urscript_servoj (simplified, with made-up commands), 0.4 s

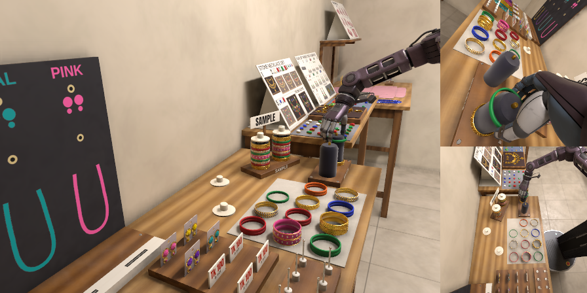R joints 85 88 -113 82 136 -52 -85, 380 -441 110, 0 0 -100, 57 82 0, 60, tips 13 3 105, 18 77 105, 3 75 105, -10 70 102, -23 71 93. Torso joints 673. Base. Camera 388 688 454, 33 -89 -32, -94 -34 -4
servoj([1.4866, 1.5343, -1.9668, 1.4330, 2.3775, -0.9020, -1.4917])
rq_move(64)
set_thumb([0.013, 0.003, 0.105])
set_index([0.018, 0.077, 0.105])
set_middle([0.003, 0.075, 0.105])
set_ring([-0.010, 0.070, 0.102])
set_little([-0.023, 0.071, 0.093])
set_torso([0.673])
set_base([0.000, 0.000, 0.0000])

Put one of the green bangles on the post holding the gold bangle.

servoj([1.3649, 1.4594, -2.0031, 1.3512, 2.5333, -0.8108, -1.6552])
rq_move(110)
set_thumb([0.013, 0.014, 0.105])
set_index([0.016, 0.068, 0.105])
set_middle([0.004, 0.073, 0.105])
set_ring([-0.010, 0.071, 0.102])
set_little([-0.023, 0.073, 0.092])
set_base([0.000, 0.000, 0.0001])
